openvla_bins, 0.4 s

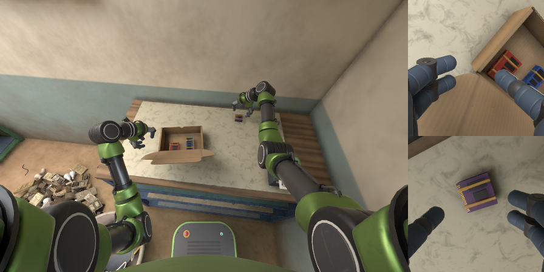R 228 -149 968, 0 41 91, 91 39 -17, 66, tips 0 -42 145, 12 41 146, -12 41 147. L -271 18 743, -1 32 95, 77 -61 21, 40, tips 0 29 145, 12 -28 147, -12 -28 147. Base. Head 0 56. Camera 1670, 0 -56 -83

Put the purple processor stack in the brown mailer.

128 138 144 136 109 95 142 128 128 128 128 128 128 128 128 128 128 128 128 128 128 128 81 128 128 128 128 128 128 128 128 128 128 128 128 128 128
